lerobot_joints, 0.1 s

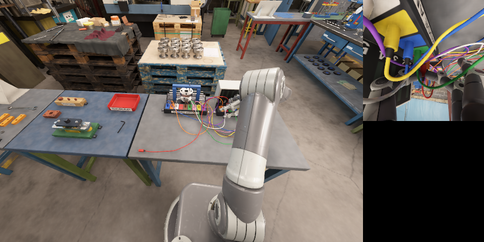R joints 0 45 -38 90 42 106 105, 677 -57 90, 26 74 -62, -94 34 1, 7, tips 0 -16 159, 30 91 178, 0 14 161, -30 91 178. Torso joints 672. Base. Camera 16 167 676, 63 9 -77, 14 -99 0
{"j1.pos": -0.4, "j2.pos": 44.7, "j3.pos": -37.9, "j4.pos": 90.0, "j5.pos": 41.6, "j6.pos": 106.1, "j7.pos": 104.5, "grip.pos": 4, "thumb_x.pos": 0.0, "thumb_y.pos": -16.3, "thumb_z.pos": 158.7, "index_x.pos": 30.3, "index_y.pos": 91.4, "index_z.pos": 177.5, "middle_x.pos": 0.0, "middle_y.pos": 13.5, "middle_z.pos": 161.4, "ring_x.pos": -30.3, "ring_y.pos": 91.0, "ring_z.pos": 177.6, "t1.pos": 672.5, "forward.pos": 0.0, "left.pos": 0.0, "turn_left.pos": 0.0}

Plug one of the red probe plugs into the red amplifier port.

{"j1.pos": -0.5, "j2.pos": 45.0, "j3.pos": -37.9, "j4.pos": 90.8, "j5.pos": 42.9, "j6.pos": 105.1, "j7.pos": 103.9, "grip.pos": 0, "thumb_x.pos": 0.0, "thumb_y.pos": -4.2, "thumb_z.pos": 150.7, "index_x.pos": 30.3, "index_y.pos": 93.2, "index_z.pos": 176.8, "middle_x.pos": 0.0, "middle_y.pos": -7.4, "middle_z.pos": 148.4, "ring_x.pos": -30.3, "ring_y.pos": 93.4, "ring_z.pos": 176.9, "t1.pos": 672.5, "forward.pos": 0.0, "left.pos": 0.0, "turn_left.pos": 0.0}
